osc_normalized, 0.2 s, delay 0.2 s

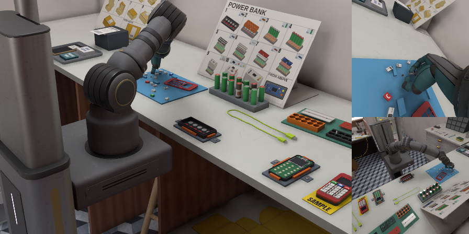R 490 415 24, -15 15 -98, 70 72 0, 5, tips 15 27 91, 15 53 91, 5 36 63. Base. Camera -480 -923 640, 56 70 -44, 78 -63 0

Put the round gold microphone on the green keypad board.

[-0.006, 0.028, -0.046, -0.008, -0.012, -0.014, 0.87, 0.000, 0.000, 0.000, 0.000, 0.000, 0.000, 0.000, 0.000, 0.000, 0.000, 0.000, 0.000]
